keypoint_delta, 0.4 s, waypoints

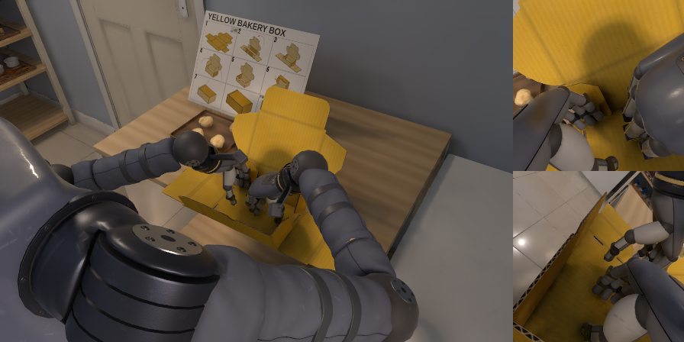R -8 702 641, 5 99 10, -84 -1 54, 40, tips 15 19 125, 21 74 126, 4 75 126, -13 75 122, -28 77 110. L -76 692 711, 14 98 -11, -39 -5 -92, 51, tips 15 -13 124, 21 -79 125, 4 -80 125, -12 -81 121, -27 -82 110. Base. Camera 1500, -3 66 75, 100 5 0

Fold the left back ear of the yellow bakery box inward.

R503515499505499494498500501t500498500i500502500m500500500r500500500l500500500 L503503504497500495501501504t500500500i500497500m500500500r500499500l500500500 B500500500
